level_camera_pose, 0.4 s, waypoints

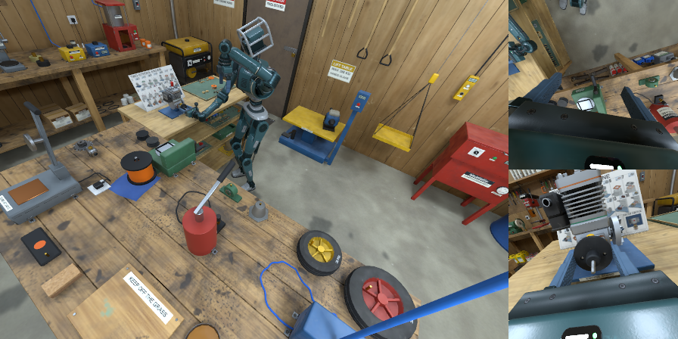R -492 951 1666, -82 0 57, 57 0 82, 65. L -114 536 1239, -1 100 0, 42 0 -91, 110. Base. Camera 1887, 8 69 72, 99 -12 0
R377738667418500557557500582065 L472634560499600500542500409110 B500500500

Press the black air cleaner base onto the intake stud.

R374738669418500557557500582055 L471634560499600500542500409110
